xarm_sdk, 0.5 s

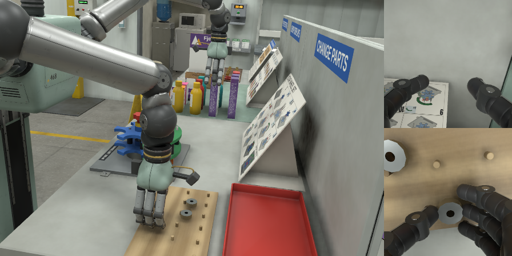R 535 -348 30, 0 1 -100, -8 -100 -1, 22, tips 0 -19 144, 23 18 146, 0 22 147, -23 17 146. L 589 326 215, 0 -1 -100, 0 100 -1, 41, tips 0 30 145, 23 -102 129, 0 -28 146, -23 -100 131. Base. Camera 704 -1021 495, -13 93 -34, 98 16 6
right.set_servo_cartesian([535.0, -347.9, 29.8, -179.6, 0.3, -4.6])
right.set_gripper_position(151)
right.move_thumb(0.0, -18.5, 144.0)
right.move_index(23.0, 17.9, 145.6)
right.move_middle(0.0, 21.6, 146.6)
right.move_ring(-23.0, 17.4, 145.7)
left.set_servo_cartesian([588.7, 325.5, 214.9, -179.4, 0.0, -179.9])
left.set_gripper_position(273)
left.move_thumb(0.0, 30.2, 144.9)
left.move_index(23.0, -102.1, 129.4)
left.move_middle(0.0, -28.1, 146.4)
left.move_ring(-23.0, -100.5, 131.1)
base.move(0.0, 0.0, 0.0)

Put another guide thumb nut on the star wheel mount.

right.set_servo_cartesian([527.7, -286.1, 84.0, -180.2, -0.2, 9.7])
right.set_gripper_position(49)
right.move_thumb(0.0, -14.6, 142.3)
right.move_index(23.0, 17.5, 145.5)
right.move_middle(0.0, 14.8, 144.8)
right.move_ring(-23.0, 17.3, 145.5)
left.set_servo_cartesian([588.4, 325.4, 215.2, -179.3, 0.0, -179.9])
left.set_gripper_position(278)
left.move_thumb(0.0, 30.4, 145.2)
left.move_index(23.0, -101.5, 129.7)
left.move_middle(0.0, -28.4, 146.3)
left.move_ring(-23.0, -103.6, 128.0)
